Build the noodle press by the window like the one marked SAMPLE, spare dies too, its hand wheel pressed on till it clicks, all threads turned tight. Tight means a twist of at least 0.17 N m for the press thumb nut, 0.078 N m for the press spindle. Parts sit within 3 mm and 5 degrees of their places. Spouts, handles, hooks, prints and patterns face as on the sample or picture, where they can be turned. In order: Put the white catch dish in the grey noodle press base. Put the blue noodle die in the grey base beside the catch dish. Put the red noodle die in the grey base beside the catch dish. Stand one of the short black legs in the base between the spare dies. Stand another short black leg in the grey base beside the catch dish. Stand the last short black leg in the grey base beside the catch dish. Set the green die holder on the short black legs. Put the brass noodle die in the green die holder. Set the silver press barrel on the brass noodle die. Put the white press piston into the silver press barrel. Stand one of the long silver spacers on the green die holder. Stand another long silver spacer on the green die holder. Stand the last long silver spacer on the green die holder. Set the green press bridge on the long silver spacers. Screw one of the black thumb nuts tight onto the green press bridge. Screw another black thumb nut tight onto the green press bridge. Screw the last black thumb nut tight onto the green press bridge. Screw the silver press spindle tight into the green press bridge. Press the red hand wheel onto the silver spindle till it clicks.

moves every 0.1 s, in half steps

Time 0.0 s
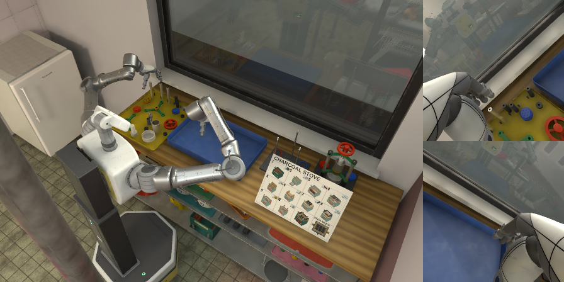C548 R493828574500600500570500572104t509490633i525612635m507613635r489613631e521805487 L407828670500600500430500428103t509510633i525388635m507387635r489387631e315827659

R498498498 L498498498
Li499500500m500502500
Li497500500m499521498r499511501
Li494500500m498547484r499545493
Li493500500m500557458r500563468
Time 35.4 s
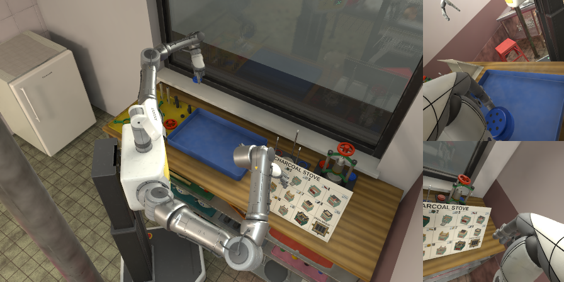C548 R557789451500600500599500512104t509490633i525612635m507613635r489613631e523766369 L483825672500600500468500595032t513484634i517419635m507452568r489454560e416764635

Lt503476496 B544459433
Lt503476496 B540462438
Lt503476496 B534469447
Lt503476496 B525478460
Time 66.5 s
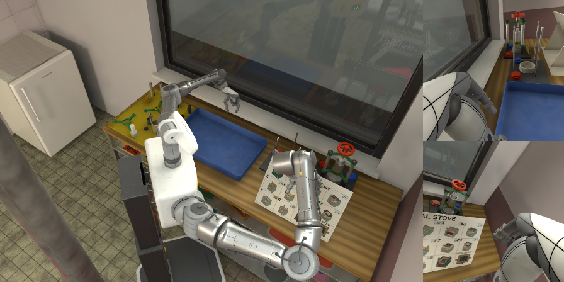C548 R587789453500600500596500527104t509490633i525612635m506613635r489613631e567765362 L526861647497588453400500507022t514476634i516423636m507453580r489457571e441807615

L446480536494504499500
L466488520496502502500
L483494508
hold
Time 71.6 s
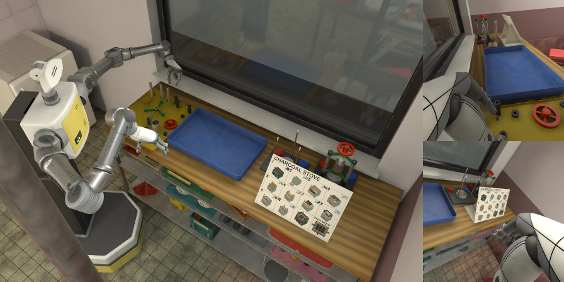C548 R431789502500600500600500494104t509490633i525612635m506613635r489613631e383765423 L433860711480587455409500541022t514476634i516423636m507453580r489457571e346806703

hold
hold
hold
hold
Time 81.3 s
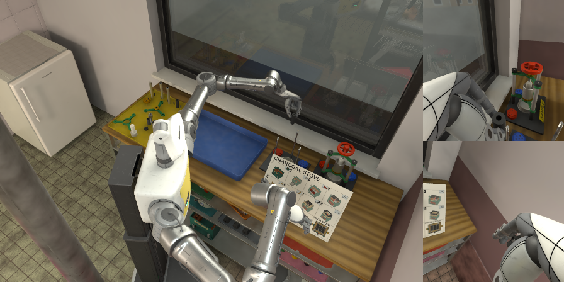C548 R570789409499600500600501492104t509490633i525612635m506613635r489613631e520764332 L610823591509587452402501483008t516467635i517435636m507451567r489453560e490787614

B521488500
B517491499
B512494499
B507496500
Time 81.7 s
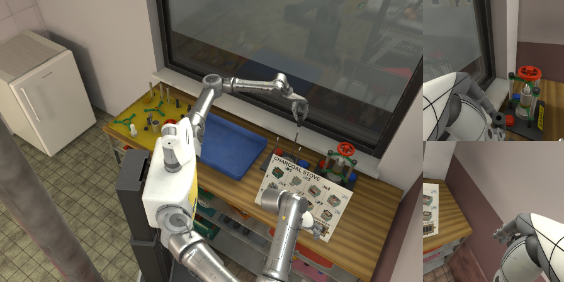C548 R577789404500600500600500492104t509490633i525612635m506613635r489613631e527764327 L617823586509587452402501483008t516467635i517435636m507451567r489453560e498787609

hold
Lt503488497i502511496
hold
hold
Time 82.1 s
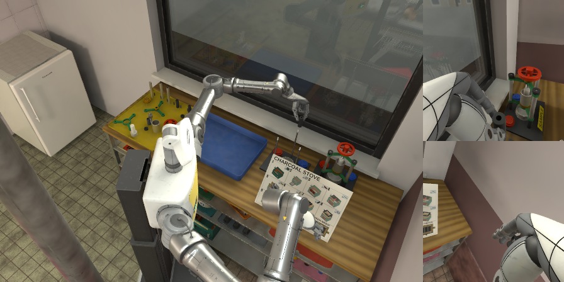C548 R577789404500600500600500492104t509490633i525612635m506613635r489613631e527764326 L617823586509587452402501483007t516467635i518435635m507451567r489453560e498787609

hold
hold
hold
hold
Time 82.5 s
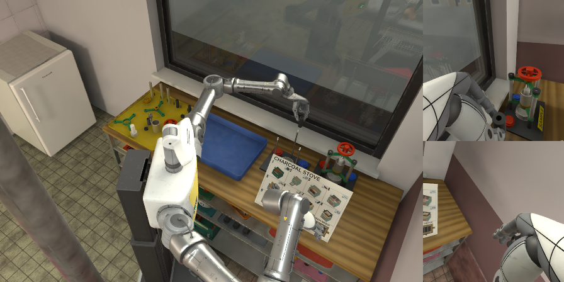C548 R577789404500600500600500492104t509490633i525612635m506613635r489613631e527765326 L617823586509587452402501483007t516467635i518435635m507451567r489453560e498787609

L494506499
L494518499
L494522497
L496518498
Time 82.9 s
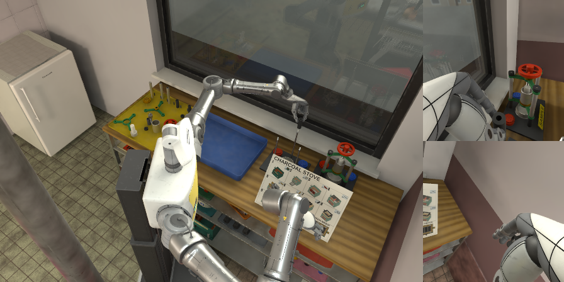C548 R577789404500600500600500492104t509490633i525612635m506613635r489613631e527764326 L617826586509587452402501483007t516467635i518435635m507451567r489453560e498788609

L496510498t504488496i501511496
Lt504488496
Lt504488497
Lt503489497
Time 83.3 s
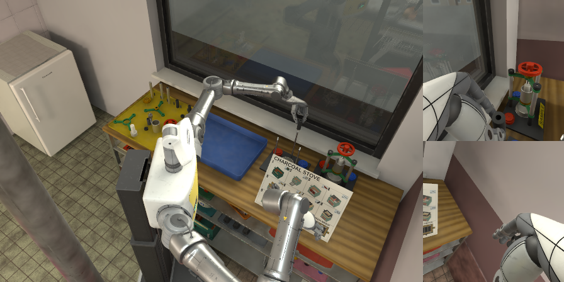C548 R577789404500600500600500492104t509490633i525612635m506613635r489613631e527764326 L617828586509587452402501483007t516467634i517435635m507451567r489453560e498789609

L498496498502500502500t503489497
L498502500t504489497
L498506500t504489497
L496510500t504489497
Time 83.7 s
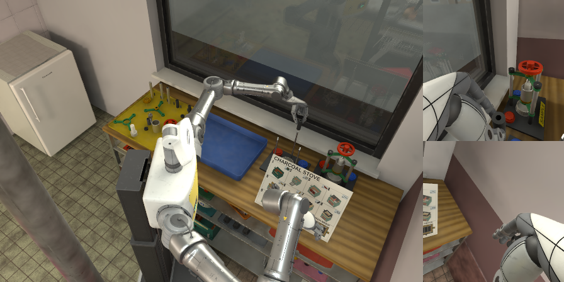C548 R577789404500600500600500492104t509490633i525612635m506613635r489613631e527765326 L617829587508588453402500483007t516467634i517435635m507451567r489453560e498789608

L496510500t504489497
L496510500t504489497
L498510498t504489497
L498512498t504489497
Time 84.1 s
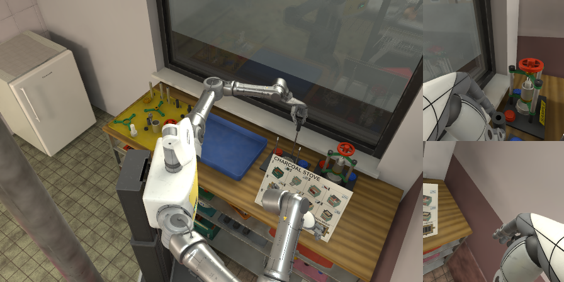C548 R577789404500600500600500492104t509490633i525612635m506613635r489613631e527764326 L617832587508588453402500483007t516467634i517435635m507451567r489453560e498791608

L498510498t504489497
L496506498t504489497
Lt504489497
Lt504489497
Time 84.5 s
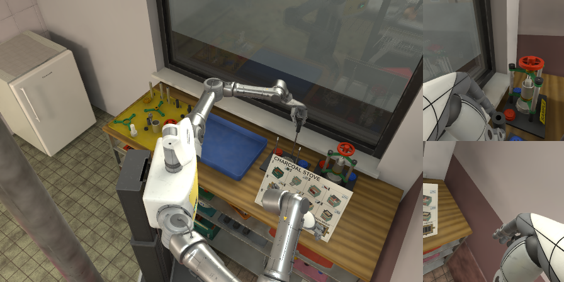C548 R577789404500600500600500492104t509490633i525612635m506613635r489613631e527764326 L617834587508588453402500483007t516467634i517435635m507451567r489453560e498792608

Lt504489497
Lt504489497
Lt504489497
L498500500t504489497
L498506498t504489497
L496512498t504489497
L496508498t504489497
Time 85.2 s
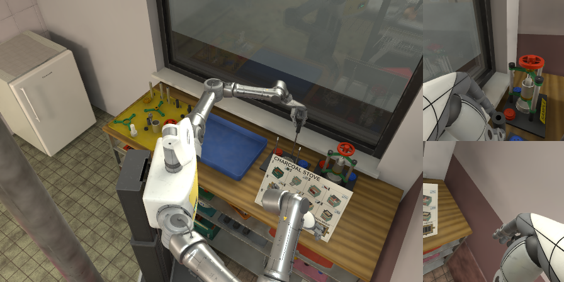C548 R577789404500600500600500492104t509490633i525612635m506613635r489613631e527764326 L617835587508588453402500483007t516467634i517435635m507451567r489453560e498793608

Lt504489497
Lt504489497
Lt504489497
L498500498t504489497
L498514498t504489497
L498532498500500498500t504489497
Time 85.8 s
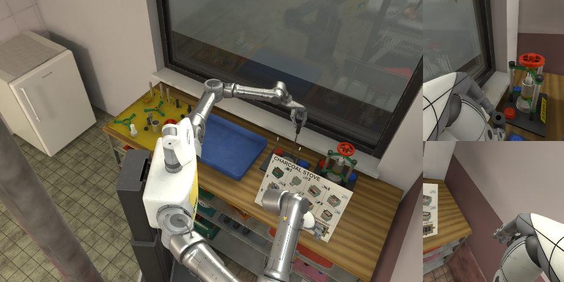C548 R577789404500600500600500492104t509490633i525612635m506613635r489613631e527764326 L617837587508588453402500483007t516467634i517435635m507451567r489453560e498794608

L498552500t504489497
L496570500t504489497
L496578498t504488497
L498580498t504488497
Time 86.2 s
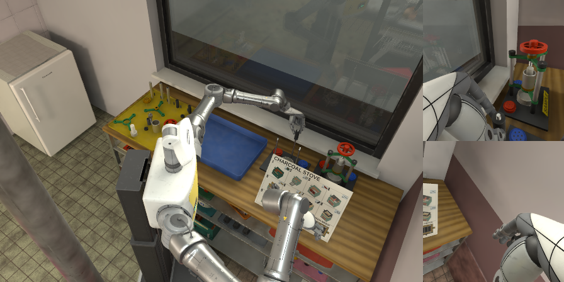C548 R577789404500600500600500492104t509490633i525612635m506613635r489613631e527765326 L617851587508588453401500483007t516467634i517435635m507451567r489453560e498802607

L498578498t504488497
L498578500t504488497
L498580498t504488497
L498580498t504487497i502512496
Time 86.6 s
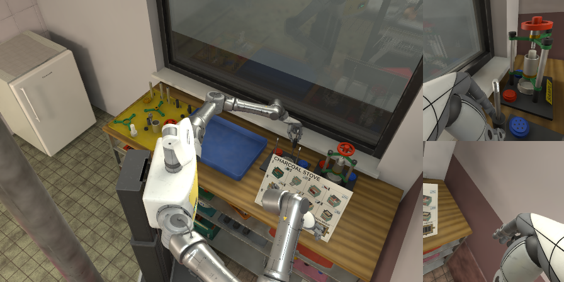C548 R577789404500600500600500492104t509490633i525612635m506613635r489613631e527764326 L617869587508588452401500483007t516467634i517435635m507451567r489453560e500812604

L498578500t504484496i502514495
L498576500t504487496i502512496e514540479
L498566498t504484495i502514495
L498552498t505482494i503517494
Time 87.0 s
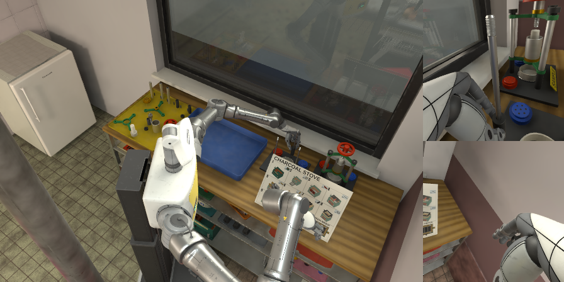C548 R577789404500600500600500492104t509490633i525612635m506613635r489613631e527764326 L617883587508588452401500483007t516467634i517436635m507451567r489453560e502820600

L498534500t504484496i502515495
L498520500t504487497i502512496
L498508498t504489497i502510497
Lt504488497
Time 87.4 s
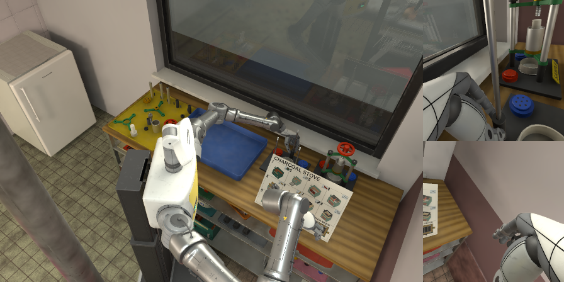C548 R577789404500600500600500492104t509490633i525612635m506613635r489613631e527764326 L617891587509588453401500483007t516467634i517436635m507451567r489453560e502824598

Lt504488497
Lt504488497
Lt503491498i501508498
Lt501497499i500503499
Lt500501500i500499500
hold
Lt500501500i500499500
hold
Lt500503500i500497500
Lt499505500i499494500m500501503r500502503
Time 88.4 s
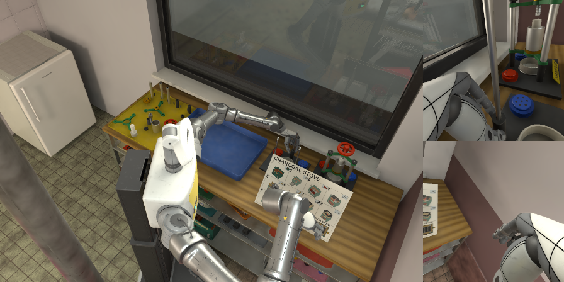C548 R577789404500600500600500492104t509490633i525612635m506613635r489613631e527764326 L617891587509588453402500483012t515470634i517433635m507451567r489453560e502824598

Lt499504500i499494500m500501505r500503507
Lt500501500m500501509r500503507
Lt500499500m500500505r500501506
Lm500499504r500500504
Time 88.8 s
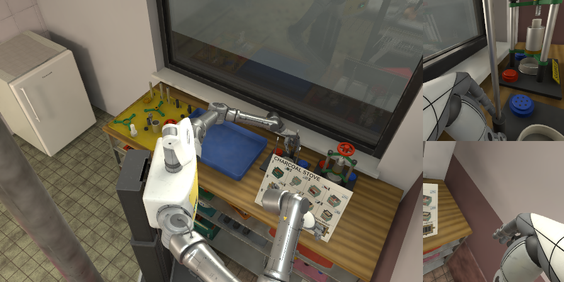C548 R577789404500600500600500492104t509490633i525612635m506613635r489613631e527764326 L617891587509588453402500483017t515473634i516427636m507453575r489456568e502824598

L498494500m500500502r500500503
L498482500500494500500m500500502
L496470504502488500500m499500502
L490466517504480502500m499500502r500500501
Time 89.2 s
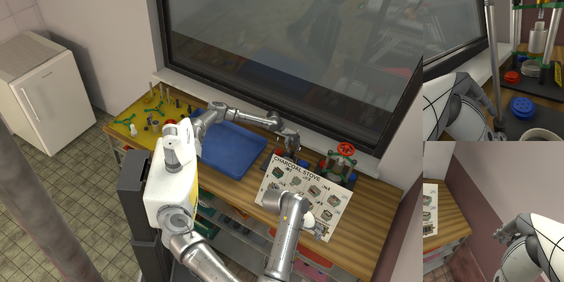C548 R577789404500600500600500492104t509490633i525612635m506613635r489613631e527764326 L617888588510588454402500479017t515473634i516427636m507452577r489456571e501822600

L486468533504474502500m500500502
L484470538504468502500m500500502
L483470540506466503500
L483470540506466503500m500500501
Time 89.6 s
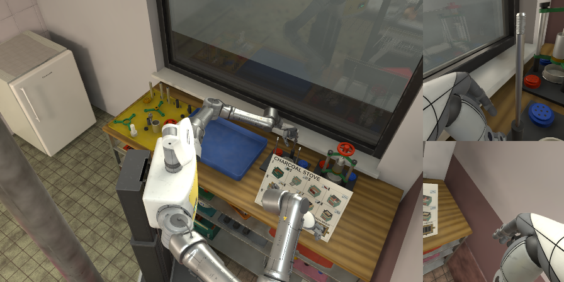C548 R577789404500600500600500492104t509490633i525612635m506613635r489613631e527764326 L614882596518590460409499458017t515473634i517427636m507453580r489456571e495820603

L485470541506468503500t500501500i500499500
L486472539506468501500t500504500i500496500
L486472539506470501500
L486476533504478502500
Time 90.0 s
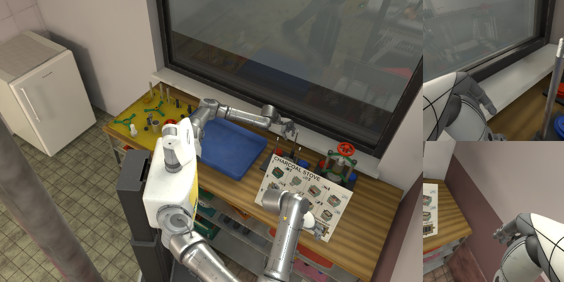C548 R577789404500600500600500492104t509490633i525612635m506613635r489613631e527764326 L612876605525592468421500438021t514476634i517423636m507453580r489456571e490821603

L491480523502486502500
L495490511
L496496504
hold
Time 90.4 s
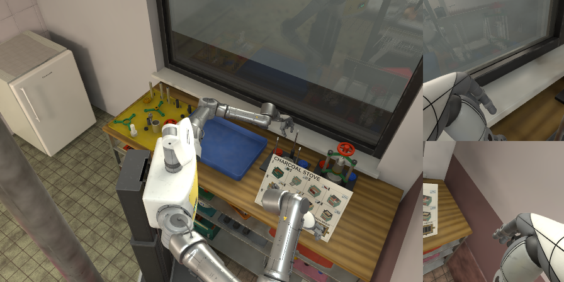C548 R577789404500600500600500492104t509490633i525612635m506613635r489613631e527764326 L611874609526592471425500433022t514477634i517423636m507453580r489456571e489820604

hold
hold
B499501506
B497503517
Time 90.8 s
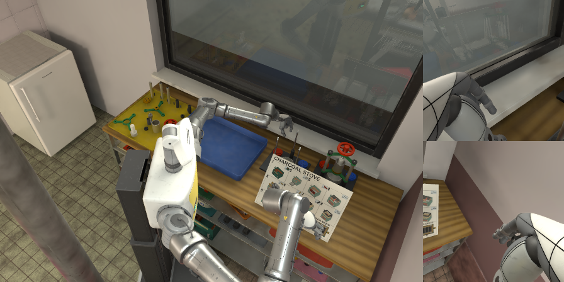C548 R578789405500600500600500493104t509490633i525612635m506613635r489613631e528764327 L609874611526592471426500433022t514477634i517423636m507453580r489456571e488820604

B496504531
B494506543
B492507553
B491509562
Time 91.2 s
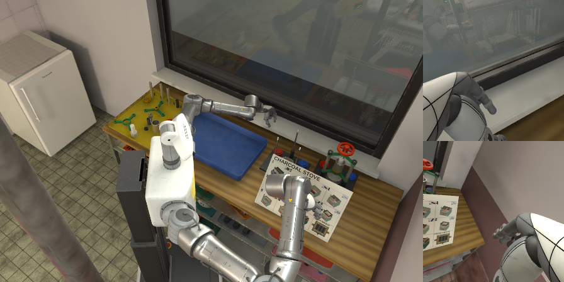C548 R580789423500600500600500505104t509490633i525612635m506613635r489613631e541764340 L589874630529592474434500425022t514477634i517423636m507453580r489456571e469820611

B490510569
B489511575
B488511578
B488511579
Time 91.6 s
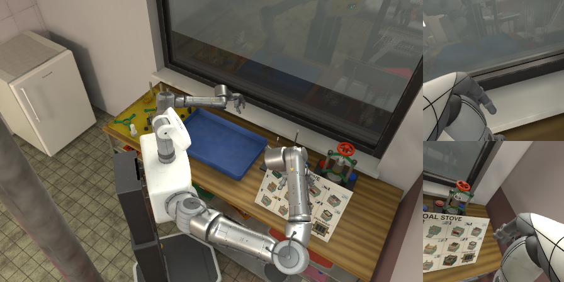C548 R580789457500600500597501526104t509490633i525612635m506613635r489613631e559764367 L545874661534592481452500412022t514477634i517423636m507453580r489456571e431820616

B488510578
B489510575
B490509569
B491509561
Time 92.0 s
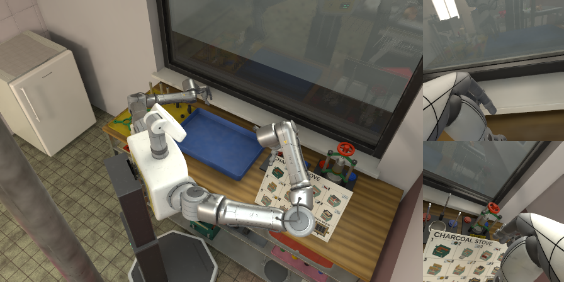C548 R572789494500600500588500548104t509490633i525612635m506613635r489613631e572764398 L488874683538592490474500403022t514477634i517423636m507453580r489456571e393820613

B492507552
B494506541
B496504529
B498503517
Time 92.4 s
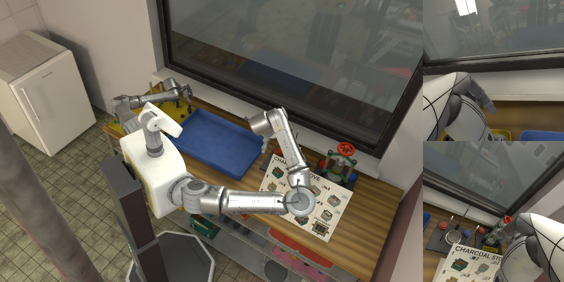C548 R565789509500600499582500558104t509490633i525612635m506613635r489613631e576765417 L461874689539592494485500401022t514477634i517423636m507453580r489456571e371820608

hold
hold
hold
hold
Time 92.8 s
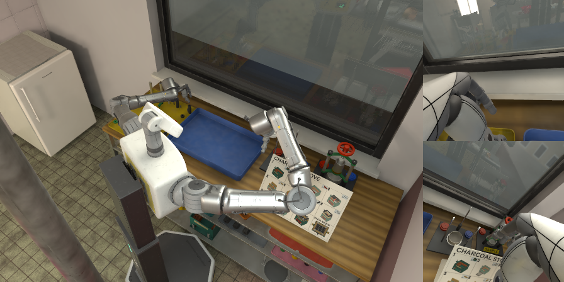C548 R565789510500600500581500558104t509490633i525612635m506613635r489613631e577765418 L460874689539592494485500401022t514477634i517423636m507453580r489456571e369820607

hold
hold
hold
hold
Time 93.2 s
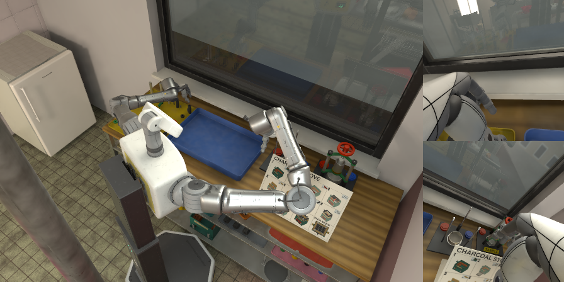C548 R565789510500600500581500558104t509490633i525612635m506613635r489613631e577764419 L460874689539592494485500401022t514477634i517423636m507453580r489456571e369820607

L497516494
L491536493500498500500
L489546493
L491538493
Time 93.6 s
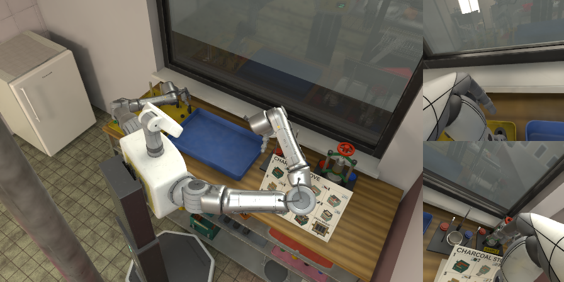C548 R565789510500600500581500558104t509490633i525612635m506613635r489613631e577764419 L458882688539592494486499401022t514477634i517423636m507453580r489456571e369824605

L495522493
hold
hold
hold
Le504496504
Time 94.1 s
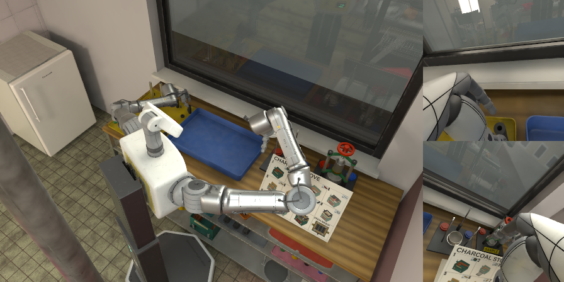C548 R565789510500600500581500558104t509490633i525612635m506613635r489613631e577764418 L458884688539592494486500401022t514477634i517423636m507453580r489456571e370826604

Le500470516
L500496498e499440528
L500496498e501428530
Le507432529
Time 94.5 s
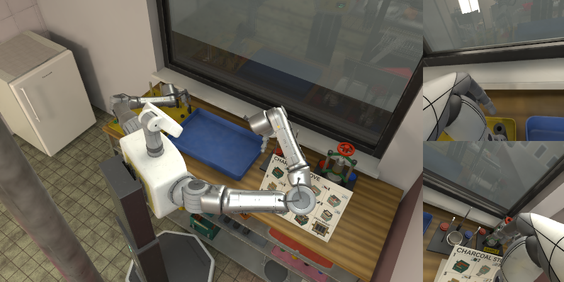C548 R565789510500600500581500558104t509490633i525612635m506613635r489613631e577764419 L458884688539592494486500401022t514477634i517423636m507453580r489456571e369815609

Le509436525
Le514442524
Le518450522
Le520454520
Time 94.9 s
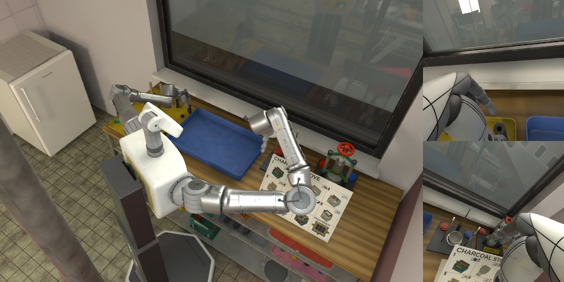C548 R565789510500600500582500558104t509490633i525612635m506613635r489613631e577764418 L458884688539592495486500401022t514477634i517423636m507453580r489456571e371803613

Le518456516
Le519466514
hold
hold
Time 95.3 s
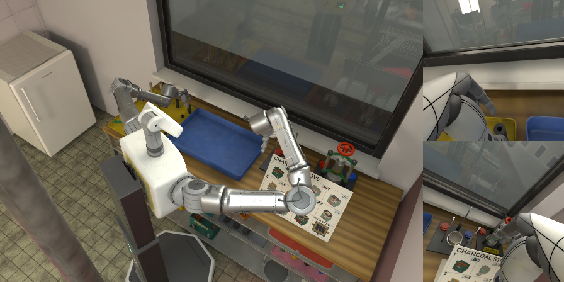C548 R565789510500600500581500558104t509490633i525612635m506613635r489613631e577764419 L458884688539592494486500401022t514477634i517423636m507453580r489456571e373796616

hold
L500514498
L500530498502500500500
L500538498e512534499
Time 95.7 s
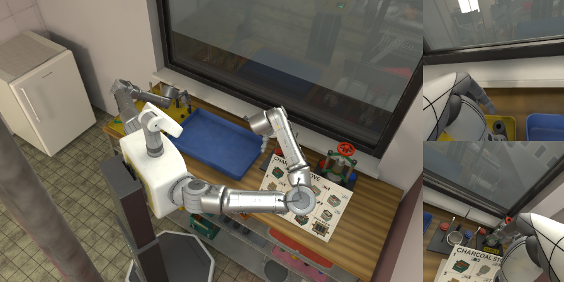C548 R565789510500600500581500558104t509490633i525612635m506613635r489613631e577764418 L458887688539592495486500401022t514477634i517423636m507453580r489456571e374799616

L498532500t501497500i500502500
L500520498t501493500i500505500
L498512496i500505500
Lt501495500i500506500
